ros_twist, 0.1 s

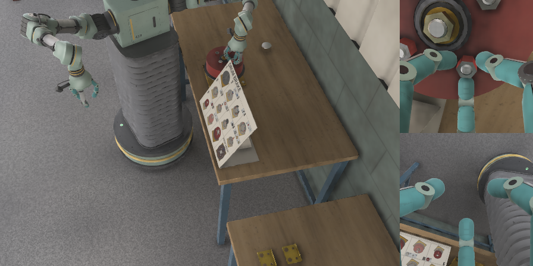R 443 -429 323, 1 0 -100, -93 36 0, 50, tips 0 -33 147, 28 16 147, -28 17 146. L 393 348 146, -13 -6 -99, -45 89 0, 24, tips 0 20 147, 18 -10 146, -17 -10 146. Base. Camera 1621 -579 1518, -52 31 -80, 51 86 0

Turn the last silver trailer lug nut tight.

right_twist: {linear: {x: 0.000, y: 0.000, z: 0.000}, angular: {x: 0.00, y: 0.00, z: 0.00}}
right_gripper: {position: 0.050}
right_thumb: {thumb_x: 0.000, thumb_y: 0.000, thumb_z: 0.000}
right_index: {index_x: 0.000, index_y: 0.000, index_z: 0.000}
right_middle: {middle_x: 0.000, middle_y: 0.000, middle_z: 0.000}
left_twist: {linear: {x: -0.001, y: 0.008, z: -0.002}, angular: {x: 0.03, y: -0.08, z: -0.07}}
left_gripper: {position: 0.015}
left_thumb: {thumb_x: 0.000, thumb_y: 0.000, thumb_z: 0.000}
left_index: {index_x: 0.000, index_y: 0.000, index_z: 0.000}
left_middle: {middle_x: 0.000, middle_y: 0.000, middle_z: 0.000}
cmd_vel: {linear: {x: 0.000, y: 0.000}, angular: {z: 0.00}}
